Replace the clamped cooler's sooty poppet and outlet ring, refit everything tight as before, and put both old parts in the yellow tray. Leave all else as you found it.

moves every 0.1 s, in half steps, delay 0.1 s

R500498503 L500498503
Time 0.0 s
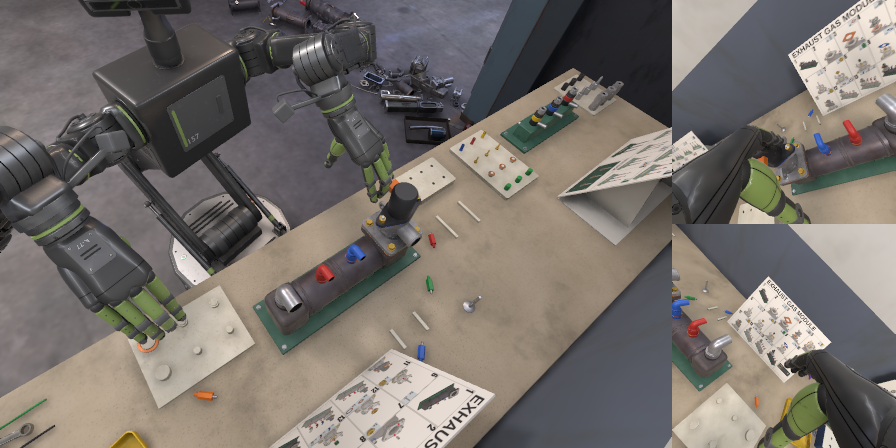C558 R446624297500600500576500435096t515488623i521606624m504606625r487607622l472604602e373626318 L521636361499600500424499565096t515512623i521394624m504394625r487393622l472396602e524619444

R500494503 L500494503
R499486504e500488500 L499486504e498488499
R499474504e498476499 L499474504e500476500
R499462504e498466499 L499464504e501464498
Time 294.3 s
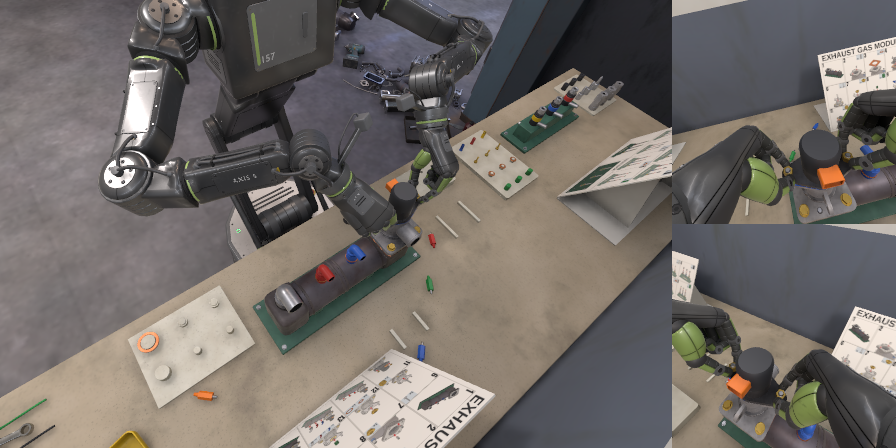C558 R537652349535590525557500418001t515537623i516561625m506544566r490541559l478541553e431625345 L558651365464590476443499582002t516465624i516441625m507456566r490459558l478459553e595624464

R495498506500582500500i501494499r500501499 L502502494500582500500
R495498506500574500500t500503500i500496499 L499502494500572500500t500496499i501505499m500500499r500499499l500500499
R496498505500546500500t500501500i500499500m500500501 L497502497499544502500t499498500i500501500r500499500l500500499
Rt500499500i500502500 Lt499500500i500498500m500500501r500500501l500500501
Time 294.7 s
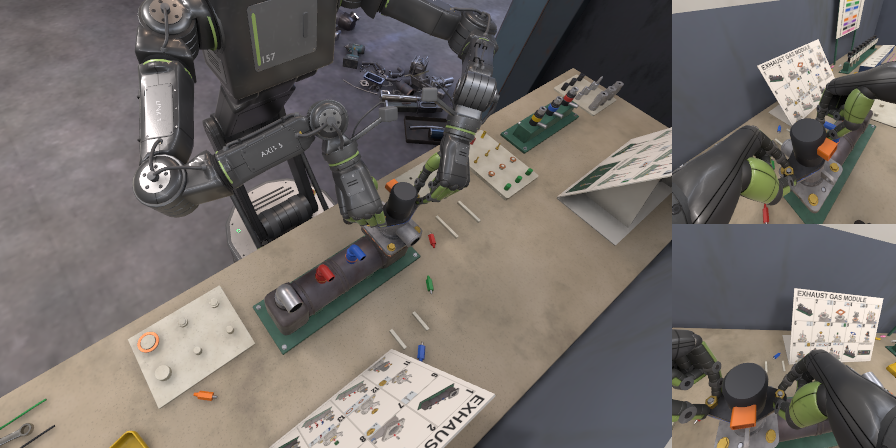C558 R537651349544590505511500401002t515536624i516561625m506545565r490542558l478541552e443628347 L558651364456590495489500599003t516466625i516442625m507456565r490458558l478459552e595622464

R497500500499502502500t500498500i500503500 L496502502t499502500i499496500m500500501r500501501l500500501
Lt500503499i500495500
Rt500499500i500501500
Ri500499500
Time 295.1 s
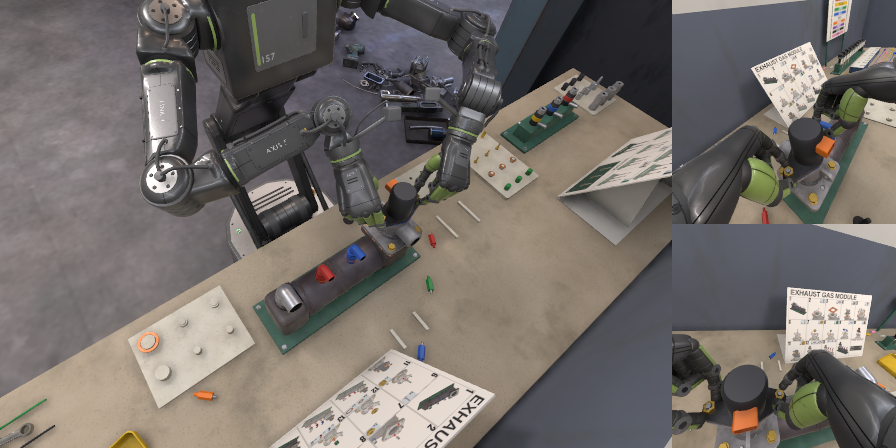C558 R536651349544590504510500400005t516535624i516564625m506545566r490542558l478541552e444628347 L558651364456590495490500599007t516469624i516439625m507456566r490459559l478459553e595622464

Li499496501
R497498500500494500500 L496500502501496498500
R500500497500468500500t499499500 L496500505503470500500i499495501
R501500496501438498500 L497502507502440501500i499495501e496528512
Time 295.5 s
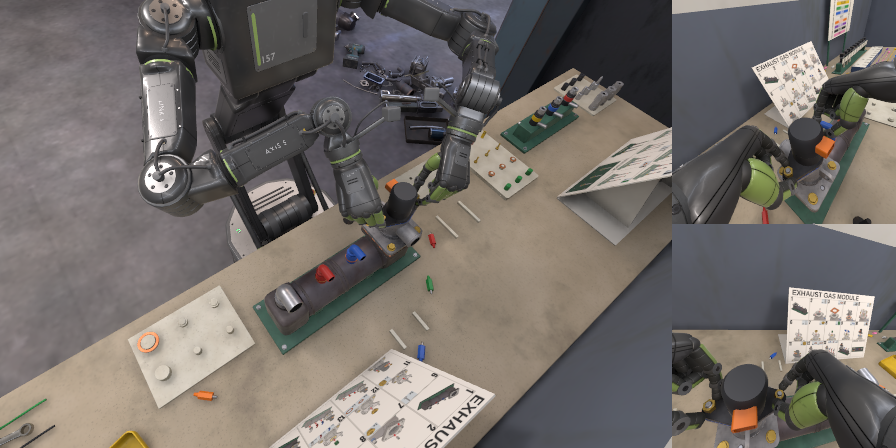C558 R537651349543590506515500401004t516535623i516563625m506545566r490542558l478541552e443628347 L558651364457590494486500599008t516470624i516438625m507456566r490459559l478459553e595622464

R499500494501422498500 L494500508500422500500e487544500
R499500494500416500500 L492496507498414499500i499500500e484534479
R502496494501416498500e468472492 L493494505498414499500i500501500e481520456
R505496497501418498500 L492494504498418499500t499501501i500502500m500500502r500500502l501501502e475514439
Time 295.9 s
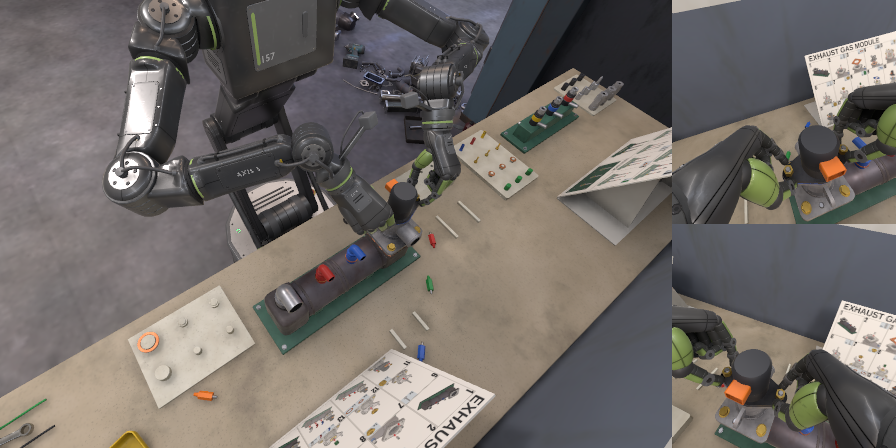C558 R537652349529590532572501431005t515534623i516564625m506545566r490542558l478541552e430623344 L558652365469590469428499569010t516470624i515434626m507456566r490459559l478459553e592629461

R504496498500430497500t500499501i499500500m500499509r500499508l501498507 L493494505498428499500t499497501i501506500m499501508r500501507l501502506e475500436
R503496503500458497500t500502500i500496499m500499508r500499507 L497494503498458499500e484494459
Rt501505499i501493498m500500503r500500503l500500503 L497496503500486500500t500494500i501506500
Rm500500497r500500497l500500498 Lt501494499i500505499
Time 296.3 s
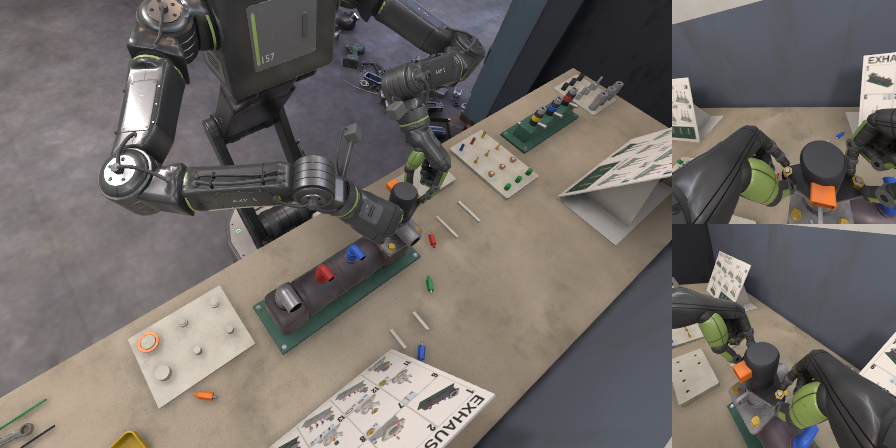C558 R537652348518590540591500459003t515535624i516561625m506544573r490541564l479539558e432622344 L557651365482590460409500541006t515468625i516439626m506457574r490460565l479461559e589629453

Rr500500497 Lt501491497i501508497m500500497r500499498l500499498
Rt500504499m500500497r500500497l501501498 Lt500498499i500502499m500500501r500500501l500500501
R497498503500508500500m500500497r500500497l501501498 L499498502500508500500i500502500
R496500505500536500500m500500497l500501498e489506501 L503500500500536500500t500497499i500504499m500500501r500500501l500500501
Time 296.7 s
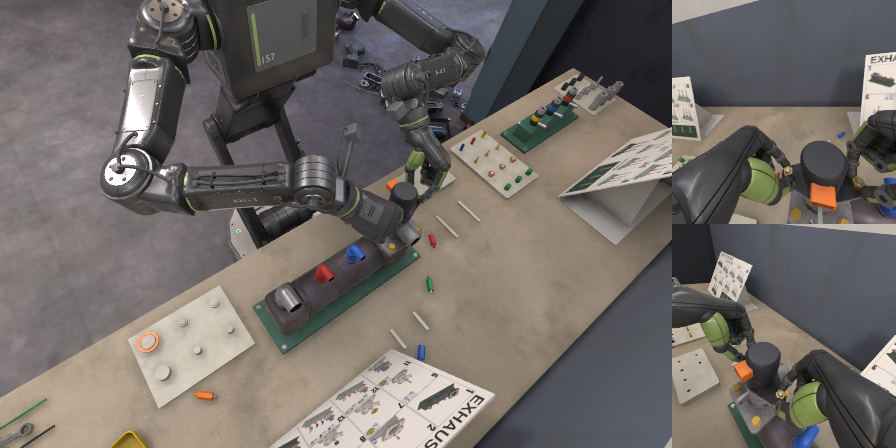C558 R537652348519590540590500456002t515536624i516560624m507544568r490541560l479540555e431622344 L557651365481590461410499543003t515466624i516440626m506457574r490460566l479461559e589629453

R493500505499562502500t501504499i500496499m500500497r500501498l500500498 L504500498500564500500t501493498i501509497m500500497r500500497l501499498
R494500508499578502500l500501498 L506502499501578498500
R494500508500584500500t501503499m500501498 L504500498500584500500m500500497r500500497l501500497
R495500506500584500500r499501499 L503500497500584500500i501507498m500500497r500500497l500500498e515470525
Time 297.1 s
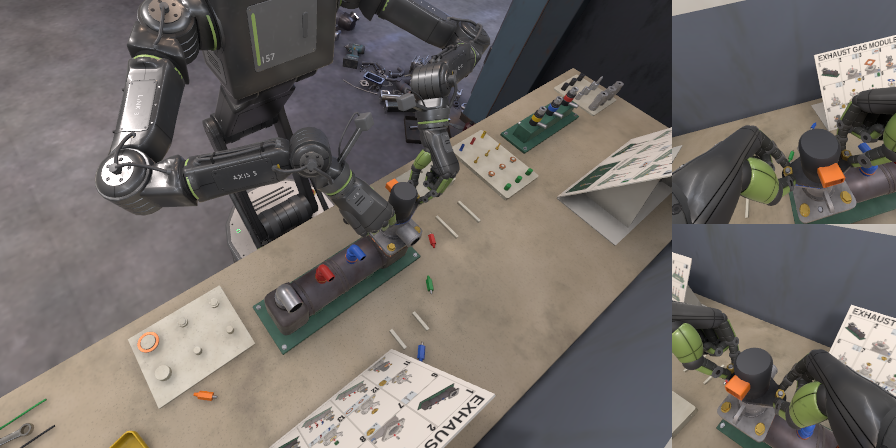C558 R536652349536590524555500417001t515536623i516561625m507544565r490542558l479541552e431623344 L558651365463590477446499584002t516465624i516441625m506457571r490460563l479460557e594626464

R497500507500582500500i501495499 L502500494500580500500t499494498m500500497r500500497l500500498
R497498507500570500500t500502499i500497499 L499502494499568502500t499496499i501505499m500500499r500500499
R496498505500540500500t501501500i500499500r501500500 L497502497499540502500t500499500i500501500m500500501r500500501l500500501
Rt501499500i500502500 Lt500501500i500497500m500500502r500500502
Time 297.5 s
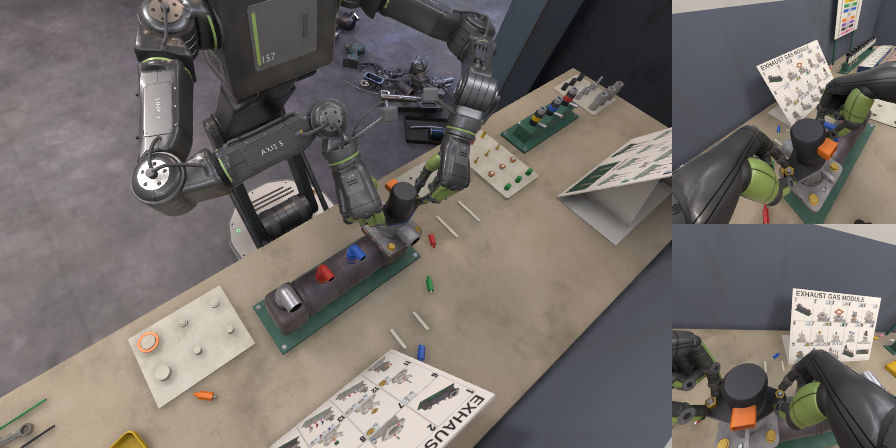C558 R537651349544590505512500401002t515536623i516561625m507545564r490542557l479541552e441625346 L558651364457590494488500599002t516466624i516442625m506456569r491460561l479460555e595622464

Rt501498500 Lt500503500i499495500
Li500495500
Li499496500
Rt500497501i500499500m500500502r500499502l500499502 Li499496501
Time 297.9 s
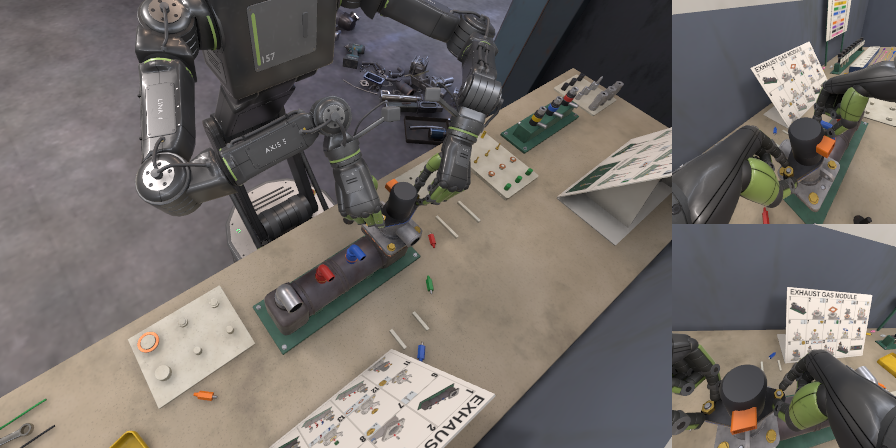C558 R536651349544590504510500400005t516534623i516563625m507545564r491542558l479541552e443626346 L558651364457590495490500600007t516469624i516438625m506456571r491460563l479460557e595623463

Ri499500500m500499503 L496500502
R500500500500490500500t500497501 L496500502502490501500i499497501
R500500497500460500500t500498500r499500501 L496502505503460500500e501506511
R499500494500432500500t500498500 L495502509501432498500i500498500
R499500494500418500500r500500501 L492500509500418500500
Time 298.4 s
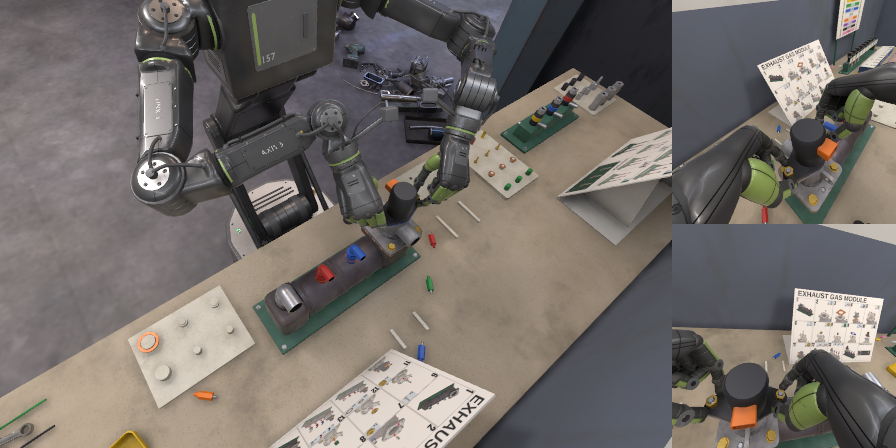C558 R537652349542590510523500403007t516531624i515563625m507544567r491541560l478540554e439625345 L558651364457590491477499597009t516469624i515436626m506456571r491460563l479460557e595623465

R501498496501412498500m500500502r500500502l500500502 L492496507498414499500
R504496495501414498500i500501500m500500504r500499503e475472493 L493494505498416499500
R505496497501420498500m500499503r500500502 L495494503497420500500t500501500i500501500m500500501r500500502l500500501
R506494499500438497500t500504500i500501500m499500505r500499504l501499504 L495496503497436500500t499495500i500505500m500500503r499500503l500501503
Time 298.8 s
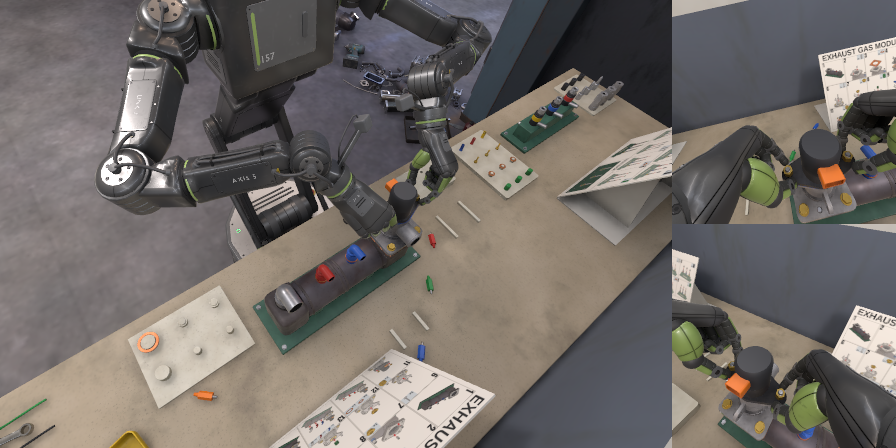C558 R536652349527590533576501435009t515530624i515565625m507543569r490541562l478540556e429621344 L557652365471590468425500566009t516470624i515435625m506456571r491460563l479460557e593626461

R503494503500468497500 L496496505500468500500t499495500m500500503
Li501505500
Rt500499500i500499500l500500501 L500498503501498498500t501495499i501504499
Rt500503499i501494499m500501499r500501499l500500499 Lt500492498i501508498m500500497r500499498l501499498
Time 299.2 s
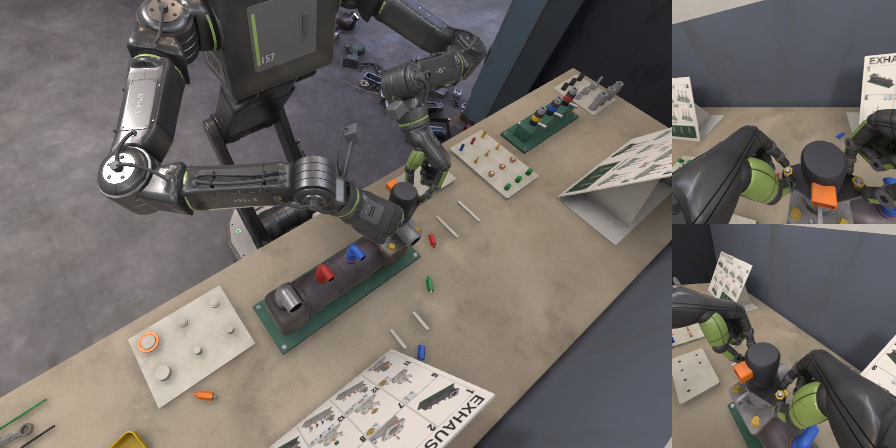C558 R537651348518590540591500459006t515534624i515566625m506543573r490540566l479539559e431620344 L557651365482590460409500542003t515466625i516439626m506456574r490460566l478461560e589628453

Rt499502500i500496500m500500501r500501500l500500501 Lr500500497
Ri500496500m500500501r500500501l500500501 Lm500500497l501499497
Rt500497501i500498501l500500501 Lt501493498i501507498m500500497r500500497
Ri500496500 Lm500500497r500500497l500500498
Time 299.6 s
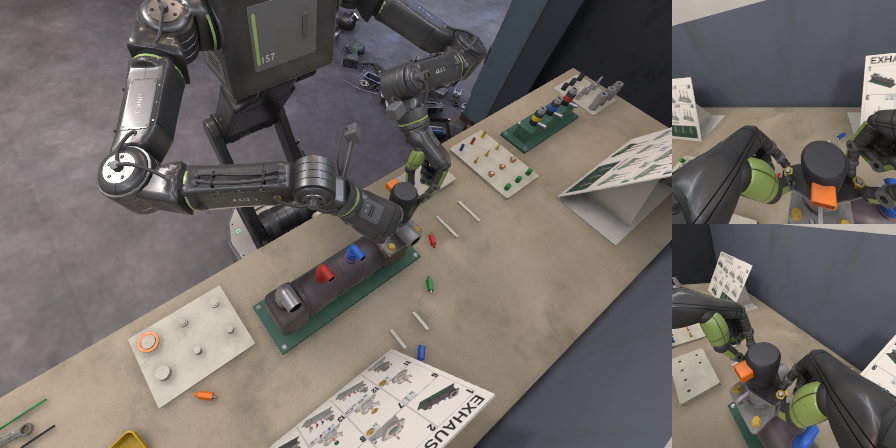C558 R537651348518590540591500459003t515534624i516562625m506543574r490541566l479539560e431620344 L557651365482590460409500541002t515465624i516441625m506456571r490460563l479460557e589628453

Rt500504499i500496499m500500499r500500499l500500499 Lm500500497l500500498
R497502503500514500500t500506499m500500497r500500497l500500497e496508502 L500500500500516500500i501506498m500500497r500499497l500500498
R495502506500546500500t500507499i500496499l501500497e489526507 L503500497502548501500
R492502507499572502500t501506499i501496499m500500497r500500497e492528507 L504502498502572501500t500494498m500500498l500499498
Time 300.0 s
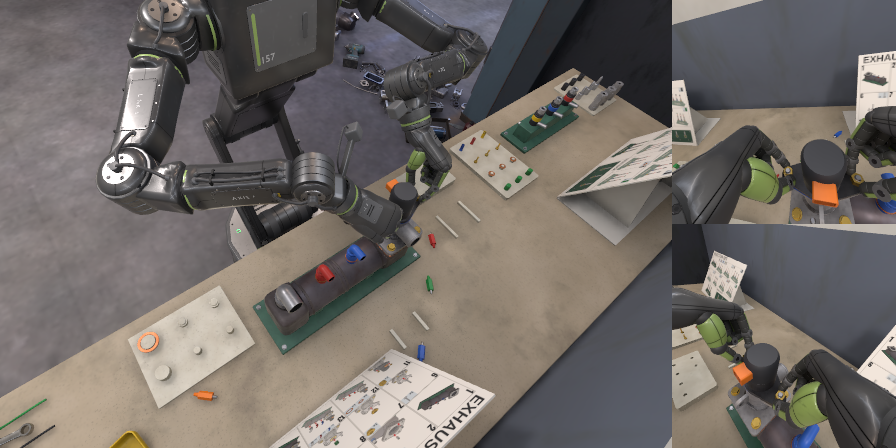C558 R537651348524590537584500445002t514535624i516560625m506543572r490540564l479539558e430623344 L557651365476590464417499556002t515465624i516441625m507456567r490459559l478460554e591627457

R492502507500584503500i501494498m500500497r500500497l501501497 L504502498500582500500
R494502508502588501500t502506498m500500497r500500497 L503502497500586500500t500493498i501507498m500500498r500499499e518476538
R495500509500586500500t501505498m500500497r500500497l500500498 L502502494500584500500
R495500509498580499500l500500498 L502502494500578500500t500494498
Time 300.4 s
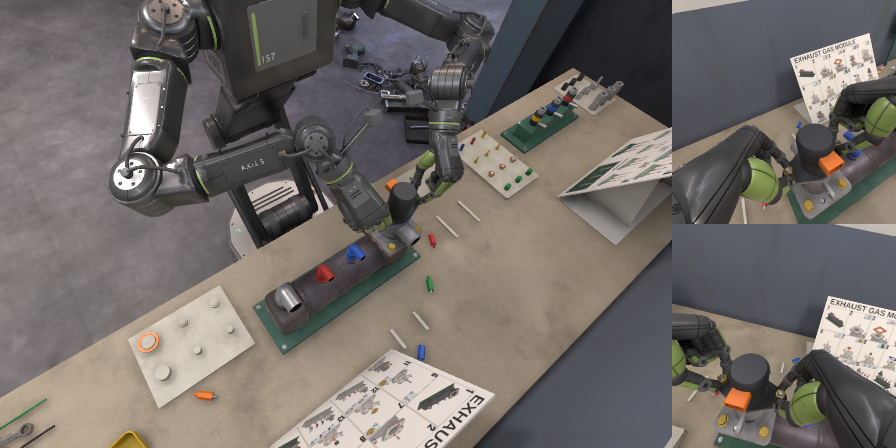C558 R536651349541590516535501406001t515536624i516561625m506544568r490540561l479540555e436626345 L558651364459590485465500594002t515465624i516441625m507456565r490458558l478459553e596622465

R496500505497558500500t500502499i500497499m500500499l500500499 L498502496500556500500t500497499i501503499
R497500503499526502500t501500500i500501500m500500502r500500501l500500501 L496502499500526500500t500499500i500499500m500500501r500501500e497496487
R499500502500508500500t501497501i500502500m500500502 Lt500501499i500496500
Rt501496501i500504500 Lt500503499i499494500
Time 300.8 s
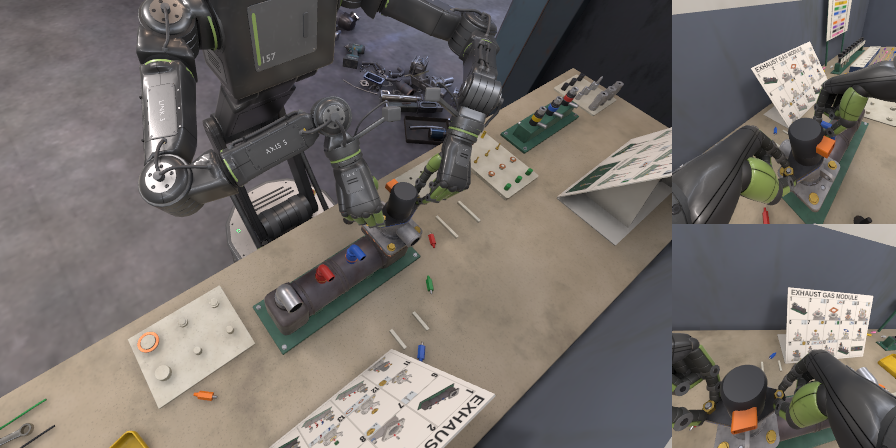C558 R536651349544590504510500400003t515535624i516562625m506544569r491540561l479540555e443628347 L558651364457590495490500600003t516466624i516440625m507456565r490459558l478459553e595621463

hold
Rt501497500i500502500
Li499496501
Rt501497500i500499500 Li499495501
R500500500500480500500 L497502503502480501500t500501501
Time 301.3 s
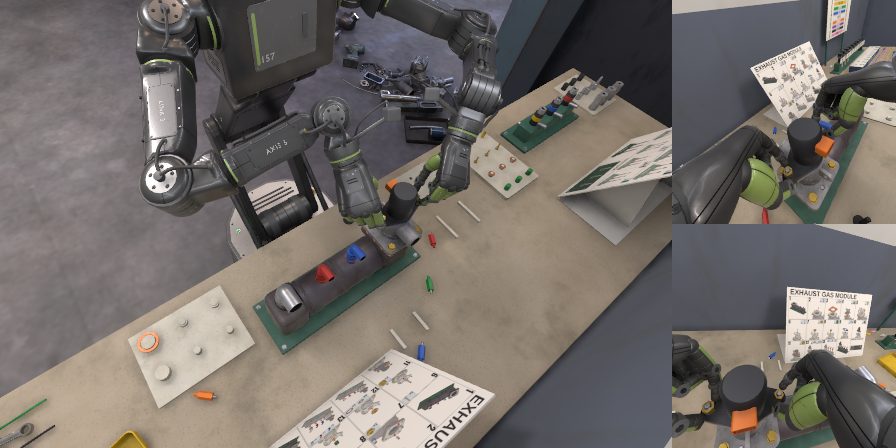C558 R536651349544590504509500400008t515532624i516564625m506544569r491540561l479540555e444628347 L558651364457590495490500600008t516469623i515437625m507456566r490459558l478459553e595621464

R500500497500448500500t500498500 L495502506502450501500i499496501e497524513
R499500494500426500500 L494500508501428498500e491544505
R499498494500418500500 L492496507498418499500i500500501r500500501e486536486
R501496496501414498500t500501500e459476493 L492494507498414499500i500502500m500500501l500500501
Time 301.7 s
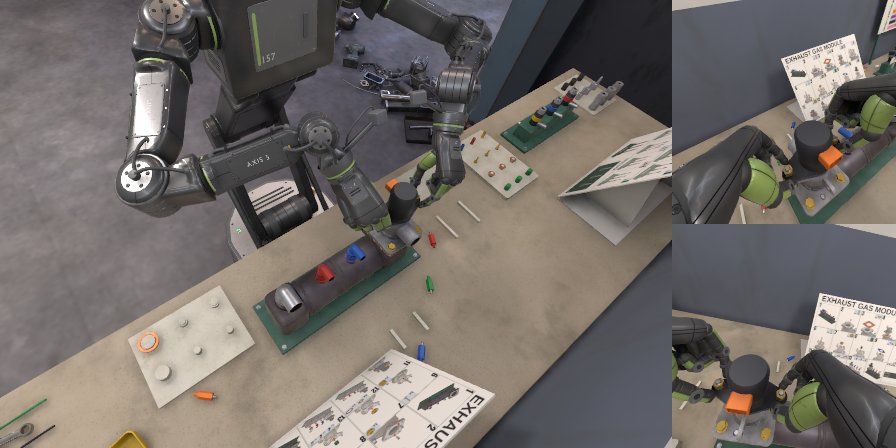C558 R537652349537590521548501412009t516530624i516564625m506544569r491540561l479540555e435626345 L558652365462590480452499588011t515470624i515432626m507456566r490459558l478459553e595626465

R504494495501416498500 L493494505498416499500t500501500m500502503r500500504l500500503
R505496497500422497500t499502500i499498500m500500505r500500505l500499505 L495496503498420499500t500498500i501506499m500501508r500500507l501502507e473510435
R506496499501446496500t499504500i499500500 L496496505499444502500t500495500i501508500m500500508
Re508496499 L497496503500476500500r500500504e492494475
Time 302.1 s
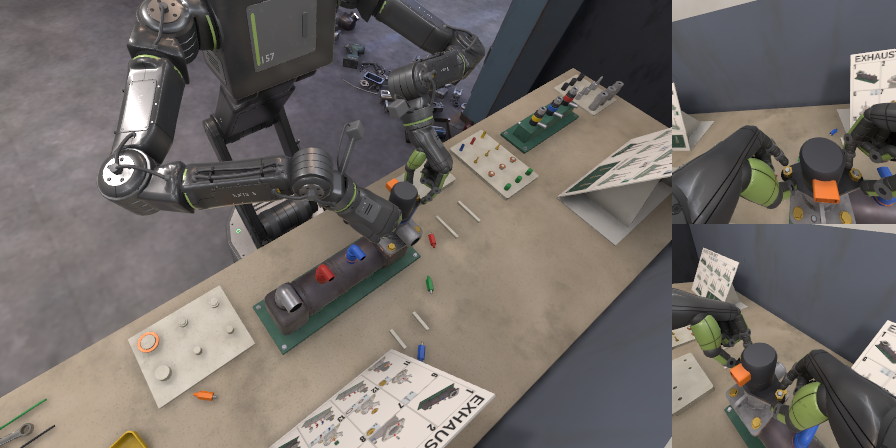C558 R537652348520590539589501454008t515531624i515564625m506543572r491540564l479539558e431622344 L557651365479590461411500546008t515470625i515436626m507458571r490460564l479461558e590629456

R499498504500494500500t500500499i500498500 Lt500497499i500503499
Rt501503499i501493499m500500499r499501499l501501499 Lt500497499i500502499
Rt500505499i501491498m500500497r500500497l501500497 Lt500497499i500502499
Rt500505499r500500497l501500497 Lt500496500i500503500
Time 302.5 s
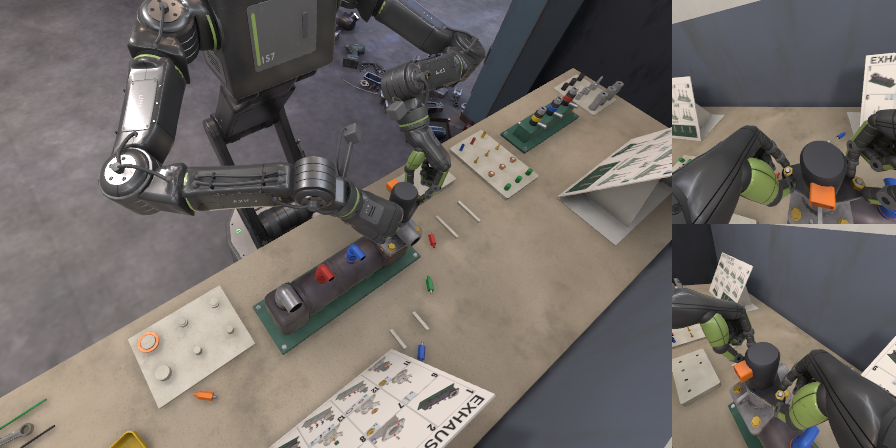C558 R537651348518590540591500459002t515535623i516560625m506544573r490540565l479539559e432622344 L557651365482590460409500541004t515467624i515440626m507457575r490460566l479461560e589629453

Rm500500497r500500497l500500497 Lt500498500i500502500
Rm500500497r500500497l500500497 Lt500496499i501505498m500500499r500500499l500500499
Rm500500497r500500497 Lt500495498i501507497m500500497r500500497l500500497
R499500504500502500500t501504499m500500497l500501498 Ll501500497
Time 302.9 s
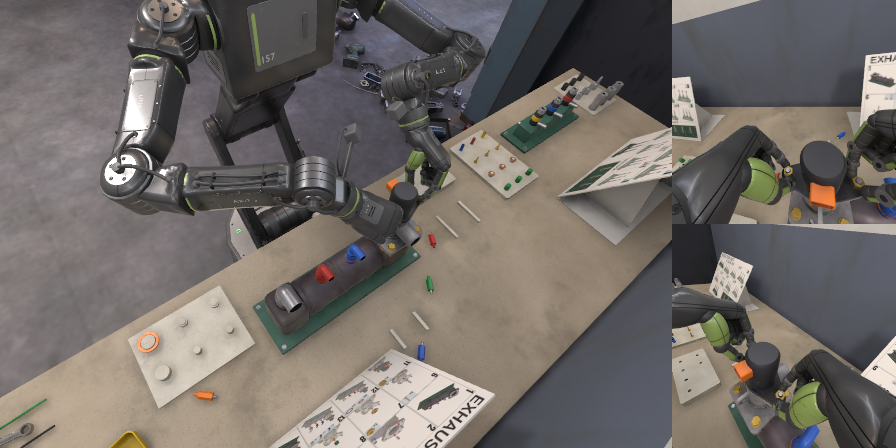C558 R537651348518590540591500459002t515535623i516560625m506544570r490540561l479539555e432622344 L557651365482590460409500541003t515466624i516440626m507456574r490460566l479461559e589628453

R496500505500524500500m500500497r500501498e493508502 L500500500500524500500t500494498i501507498m500500497r500500497
R493500505499554502500i501495499m500500497l500501499 L503500500500554500500t501494498m500500497r500500497l501499497
R492502507499574502500l500501499 L504502498500574500500m500500497
R494502508499584502500m500501498r499501499l500501499 L504502498500584500500m500500497r500500497l500500498
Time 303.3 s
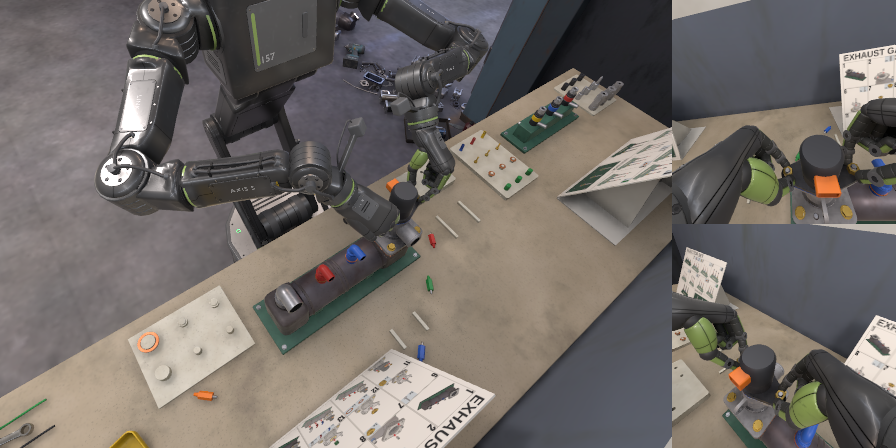C558 R537651349530590532572500431002t515536623i516561625m507544566r490541559l478540553e429622344 L557651365469590469428499570002t515465624i516441625m507456570r490460561l479460555e593627461

R494502508500586500500l500501499 L504500495500586500500m500500497r500500497l500500498e518476535
R495500506500584500500i500493498r500501499 L502500494500582500500
R497498507500578500500i500495498r500501499 L501502496500576500500t499496499i501506498m500500498r500499499
R498500506499552502500t500502500i500498500 L498502496499550502500t499498499i500502499m499500500
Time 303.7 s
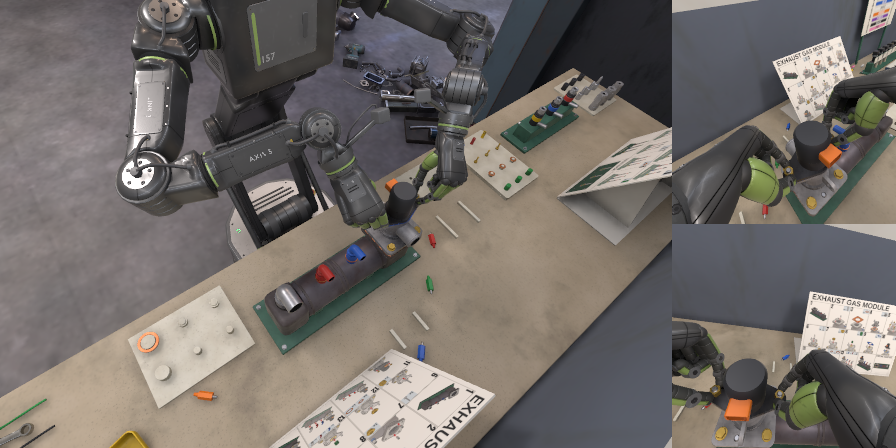C558 R536651349543590512526500403002t515535623i516560625m507545565r490542558l478541553e436625345 L558651364458590489475500597002t516466624i516441625m507456567r490460559l479460553e595623465

R497500503499522502500t501500500i501501500r500499501 L496502499499520502500t500500499i500499500m500500501r500500501l500500501
R496500502t500497500i500503500r500499501 Lt500502500i499496501
Ri500503500 Lt500502500i499495501
Rt500497500 L496502502503500500500
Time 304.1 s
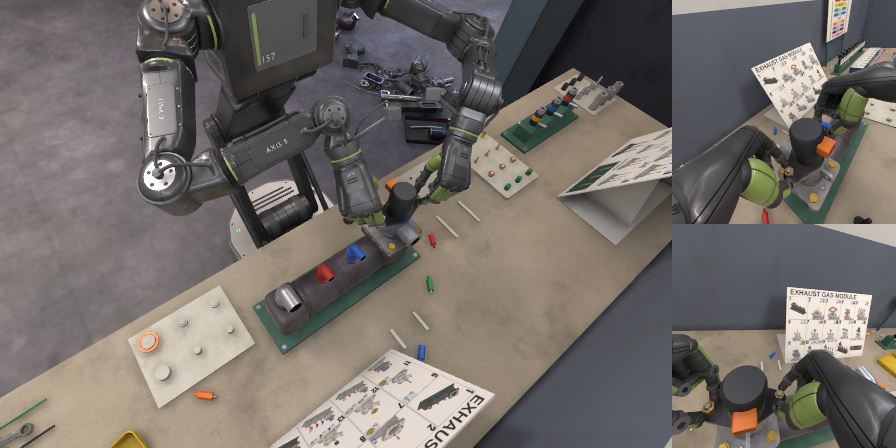C558 R536651349544590504509500400005t516534623i516563625m507545565r490541558l478541553e443626346 L558651364456590495490501599005t516468624i516440625m507456568r491460560l479460554e595623464

L496502502
Ri500501500 Li500497500
R499498502500498500500t499497501
R500500500500472500500 L496502505501474498500i500497500
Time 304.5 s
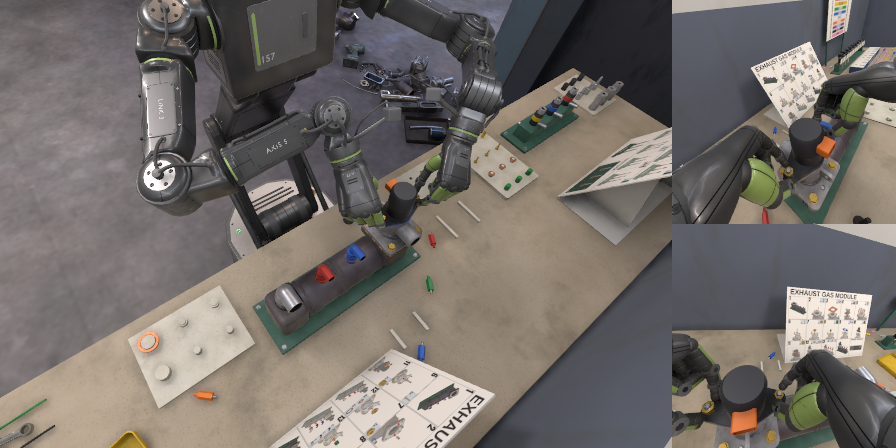C558 R536651349543590505510500401006t516534623i516564625m507545565r490541558l478541553e443626346 L558651364456590495490500600007t516469624i516437625m507456568r491460560l479460554e595623463

R501500496500440500500t499497501 L494502508501440498500
R499502494500422500500 L492500509500422500500i499498500
R499500494501414498500 L492496507500414500500
R502496494501414498500m500500502r500500502l500500502e462472493 L493496505500414500500i499501500
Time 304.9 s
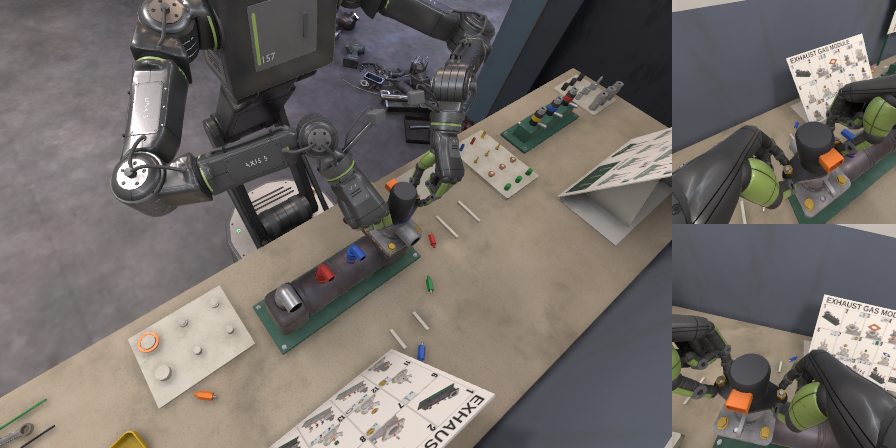C558 R537652349536590523553501415009t515531624i516565626m507545565r490541558l478541553e434625345 L558652365463590478448499585009t516469624i515435625m507456568r491460560l479460554e595623466

R504496495500418497500 L495494503497418500500t500501500i500501500m500500502r500500502l500500502
R505496497501428496500t500504501i499499500m500499509r500499507l501498507 L496494505497426500500t499497501i500504501m499500507r500500507l500501506
R504496501501456496500i499499500 L496496505498454499500i500504500
R501496506498484499500t500501500i500497500 L497498503501484498500i501506500
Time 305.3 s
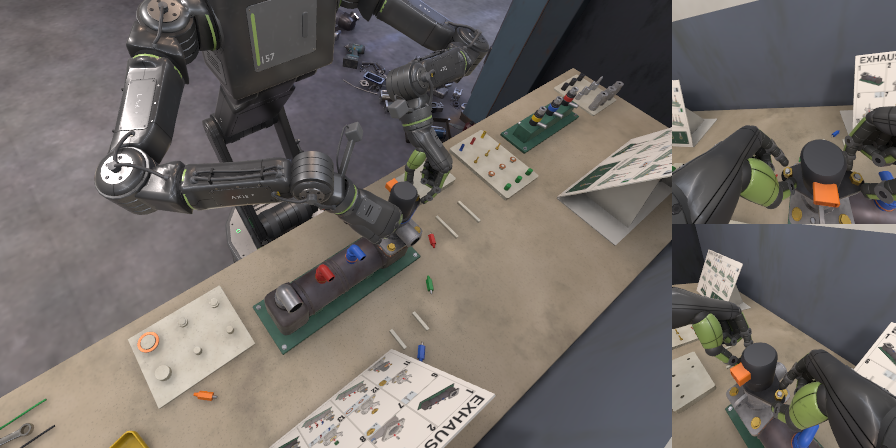C558 R537652348519590540590500456007t515532625i515565626m507544570r490540563l479540557e431621344 L557651365480589460410500544007t515469624i515437626m506456572r491460564l479461558e591626455

Rt500505498i501492498m500500501r500501500l500499500 Lt501497499i501505499m500500501r499500501
R500500503500500500500t501507497i502489497m500500497r500500497l500500497 Lt501493498i501508498m500500497r499500498l501499498
Ri501491498r500500497 Lt501492498i501508498r500500497
Rm500500497r500500497 Lm500500497r500500497l501500497
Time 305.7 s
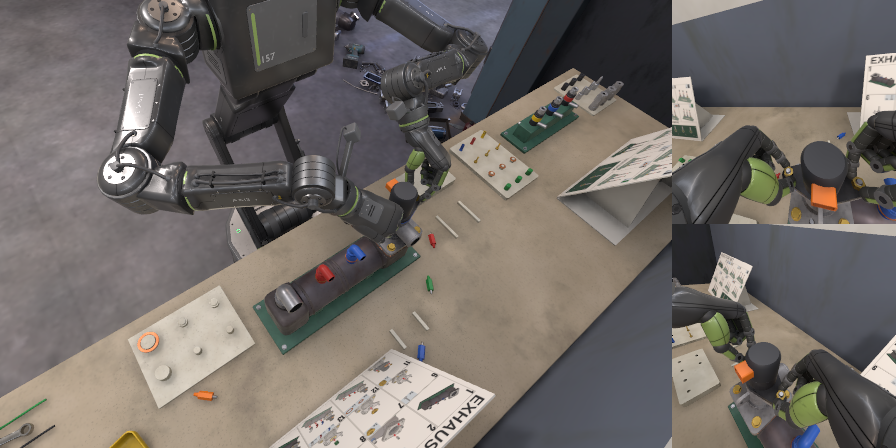C558 R537652348518590540591500459002t515535624i516560625m507544572r490540564l479539558e431621344 L557651365482590460409500541003t515466624i516441625m506456573r490460565l479461559e590627453

R499498502m500500497r500500497l501501498 Li501507498m500500497r500500497l500500497
R499500502500506500500t501506499i501496499m500500497l501501498 L499500502500506500500m500500497r500500497
R495500503500532503500m500500497r500500497l500501498e492516504 L500500500500534500500t500494498m500500497r500500497l500500498
R492502507500564503500e491522505 L504502498500564500500i501506498m500500497r500500497l501499498
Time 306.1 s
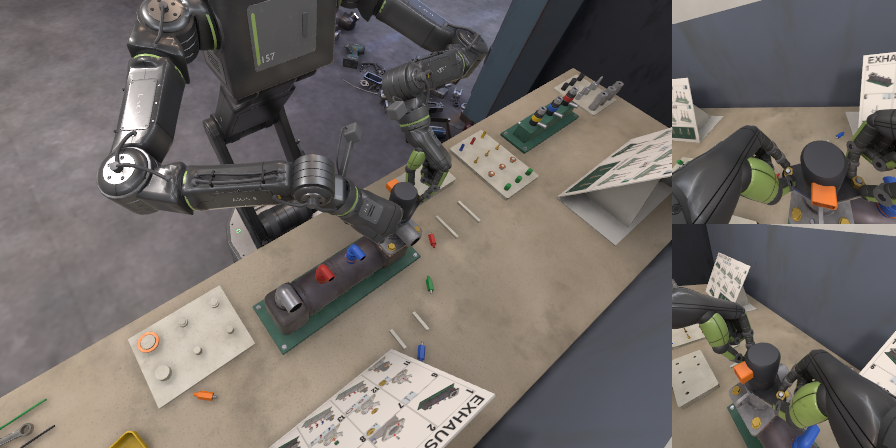C558 R537652348520590539589500454002t515535624i516559625m507544568r490540561l479540555e431621344 L557651365480590461411500546002t515466624i516441626m506456569r490460561l479461555e590627453

R492502507499582502500m500500497r500501498l500500498e503520505 L504502498502580501500t500495498m500500497r500499498
R492502507499586502500 L503502497503586500500t500494498i501507498m500500497r500499498l500499498
R495502506500586500500 L502502494500586500500e513478526
R495500506500582500500i500494498m500501499r499501499l500501499 L502502494499582502500r500499499l500499499
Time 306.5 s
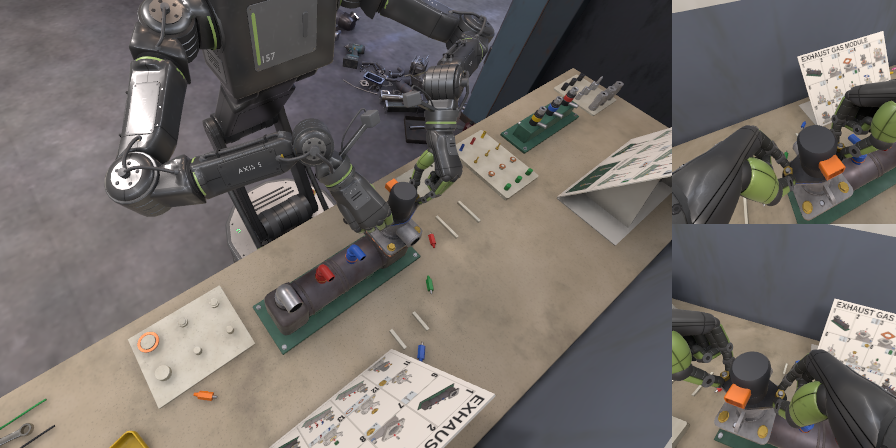C558 R537652349538590521548500412001t516536624i516561625m507544565r490541558l479540553e432625345 L558651364462590480452499588002t515465624i516441626m506456566r490459559l479460553e595623464

R495500506500570500500 L500502497499568502500r500499499
R496500505499540502500 L497502497499540502500
R497500503499512502500
hold
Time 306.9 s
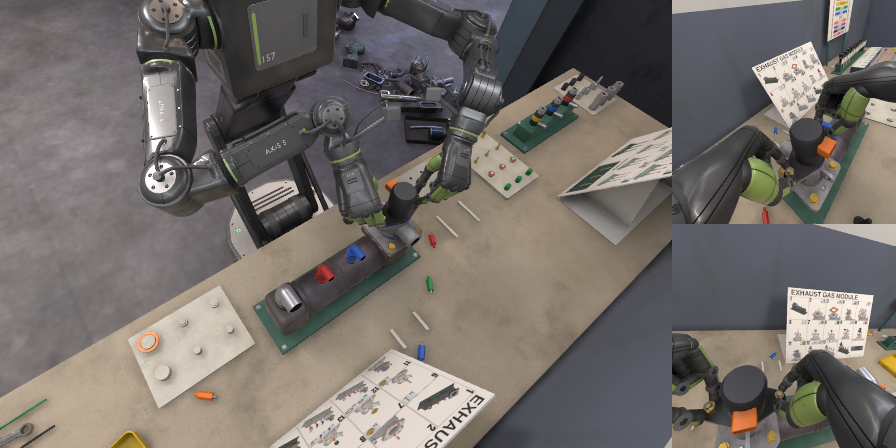C558 R536651349544590504510500400002t514536624i516560625m507545564r490542557l478541552e443628347 L558651364456590495490500600002t516466624i516442625m506456565r490458558l479459552e595621463

hold
Rt501503499i500496499 Lt500495499i501504499
Rt500501500i500499500 Lt500499500i500501500
Rt500498500i500502500 Lt500502500i500498500
Rt500496500i500504500 L496502502t500504500i499496500
Rt500495500i500505500 Lt500506500i499492500m500500501r500500501l500500501
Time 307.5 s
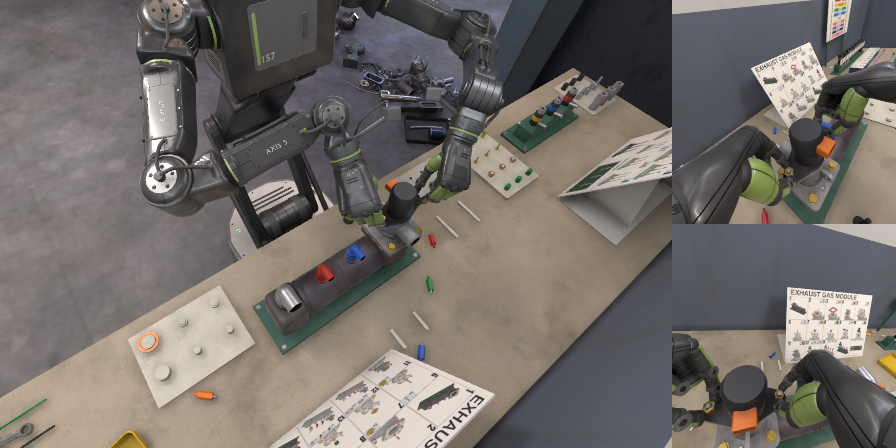C558 R536651349544590504510500400003t514535624i516561625m507545564r490542557l478541552e444628347 L558651364456590495490501600004t515467624i516442625m506456565r490458558l479459552e595621464

R499500502i500503500 Li499491500m500502503r500500502l500502503
Rt500497500i500501500 L497502503501500498500i499491500m500502504
Rt500498500i500499500 L497500503i500494500m500502504r500503504l500501502
R500498500500490500500 L497498503500490500500m500500502r500503504l500500502
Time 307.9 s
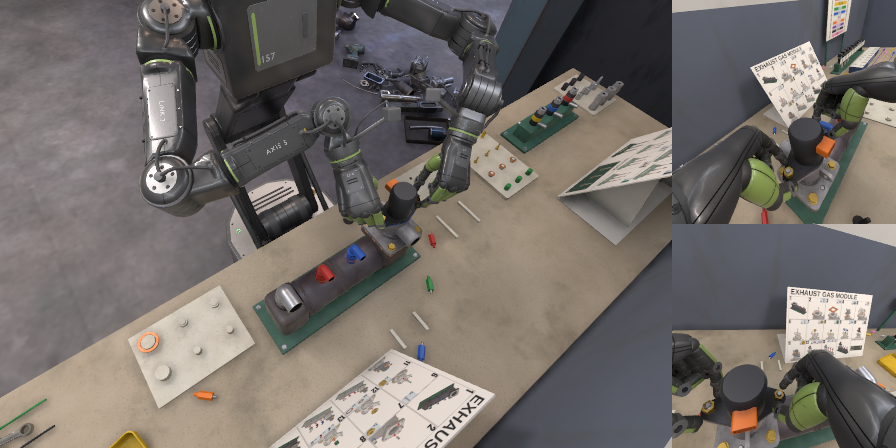C558 R536652349543590504510500400010t514531624i516566625m507545564r490542557l478541552e444628347 L558651364456590496490500600013t515473624i515433625m506458568r490458560l478461555e595621463

R500498497500462500500t500497500m500499502r500500502l500500502 L496498505500462500500i500498500m500500502e500512510
R501500496500434500500m500500502 L494498508501436498500i500502500m500500502r500500502l500500502e494534508
R499498494501420498500m500499503l500499502 L494496508500422500500i500503500m500500502e488538496
R499496494501414498500i500501500m500499504r500500502l501498503 L493496505498414499500m500500502r500499501l500500502
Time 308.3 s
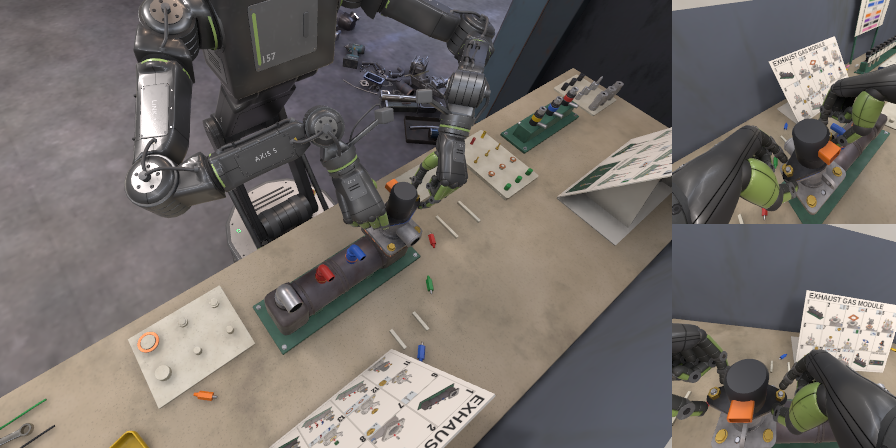C558 R537652349538590519543501410012t514528624i516565625m507544566r490542559l478541554e433626345 L558652365460590483458499591014t515473624i515431625m506458571r490461564l478460557e594627465

R502496494501416498500e472474493 L493496505498414499500i500502500m500499502r500499501
R505496497500420497500r500500502l501500501 L493496505497420500500r500499501
R505494497501434496500i499500500m500500502l500500501 L495496503497434500500r500499501l501501501e477500440
R503494503500464497500r500499501 L497496503500464500500m500499501
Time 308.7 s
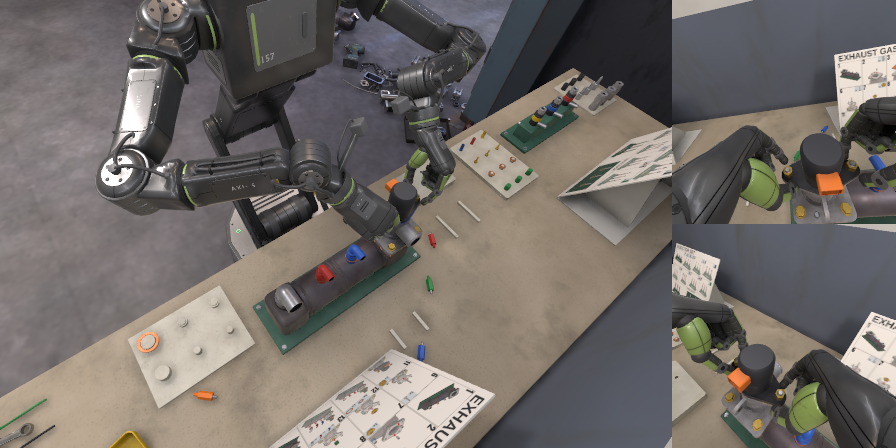C558 R537652348521590538587501450013t514528624i515567625m507543569r490542561l479540556e431622344 L557651365478590462414500550013t515473624i515433625m506457573r490460565l478460559e589629454

Rr500499501
Ri500499500m499501502r500500502l501500501
Rr500500502
Rt501500501l501500501
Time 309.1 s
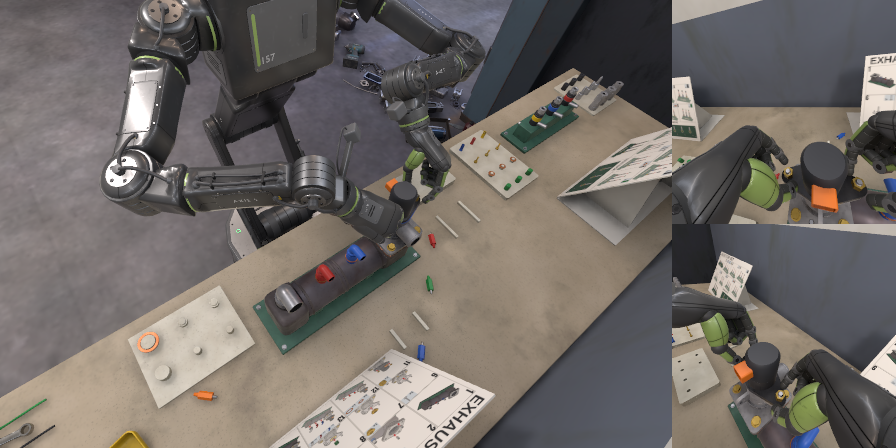C558 R537651348518590540591500459012t514528624i515566625m507543571r490541563l478540557e432622344 L558651365482590460409500541014t515473624i515433625m507457574r491459566l479461560e589629453

R500500500m500500501
Rr500499501
hold
hold
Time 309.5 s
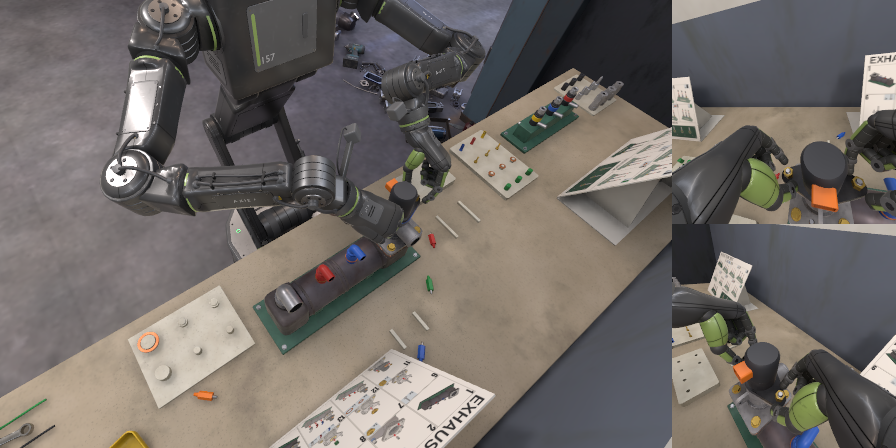C558 R537652348518590540591500458012t515528625i515566625m506544573r490540565l479539558e432622344 L557651365482590460409500542014t515473624i515433625m507457574r491459566l479461560e589629453

hold
hold
R499500504
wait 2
Rt500506500i501495500m500500502r500500501l500500501 Lt500495500i500504500
hold
Rt500506500i501494500 Lt500495500i500504500
Rt500502499i500496499 Lt500495500i500504500
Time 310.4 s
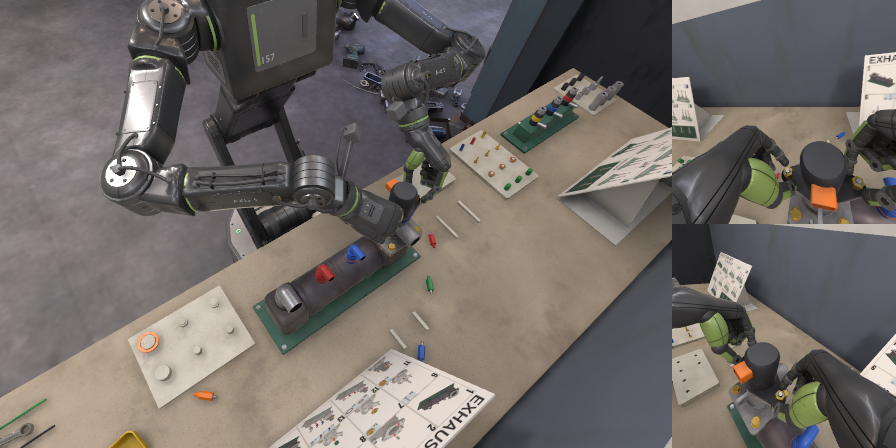C558 R537651348518590539591500458006t515533625i515565626m506543574r490540566l479539559e431622344 L557651365481590460409500542009t515470625i516437625m507457574r491459566l479461560e589629453

Rt501506498i501491498m500500498r500500499l500500499 Lt500495500i500504500
Rt500508498i501489497m500500497r500500497l500500497 Lt500498499i500501500
Rm500500497l501500497 Lt500493498i501505499m500500499r500500499l500499499
Rm500500497r500500497 Lt500492498i501507498m500500497r500500497l500500497
